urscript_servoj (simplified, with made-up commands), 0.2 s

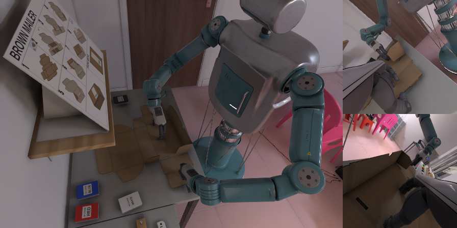R joints 41 26 -44 95 63 -69 -47, 475 -74 15, 12 2 -99, 9 100 3, 80, tips 15 0 125, 20 96 125, 4 94 125. L joints 61 48 -72 80 112 -59 -86, 488 208 10, 9 -13 -99, 12 99 -11, 22, tips 17 -21 106, 17 -73 107, 6 -44 74. Torso joints 280. Base. Camera 776 473 822, -38 -56 -73, -87 48 9
right: servoj([0.7229, 0.4593, -0.7749, 1.6565, 1.1081, -1.2023, -0.8153])
right: rq_move(43)
right: set_thumb([0.015, 0.000, 0.125])
right: set_index([0.020, 0.096, 0.125])
right: set_middle([0.004, 0.094, 0.125])
left: servoj([1.0666, 0.8365, -1.2494, 1.3905, 1.9544, -1.0254, -1.5074])
left: rq_move(197)
left: set_thumb([0.017, -0.021, 0.106])
left: set_index([0.017, -0.073, 0.107])
left: set_middle([0.006, -0.044, 0.074])
set_torso([0.280])
set_base([0.000, 0.000, 0.0000])

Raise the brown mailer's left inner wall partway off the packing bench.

right: servoj([0.7190, 0.4513, -0.7924, 1.6267, 1.0866, -1.2004, -0.8232])
right: set_thumb([0.015, 0.000, 0.124])
right: set_index([0.021, 0.094, 0.125])
left: servoj([1.0650, 0.8278, -1.2504, 1.3791, 1.9525, -1.0251, -1.5112])
left: set_thumb([0.017, -0.022, 0.106])
left: set_index([0.017, -0.072, 0.107])
set_base([0.000, 0.000, -0.0005])
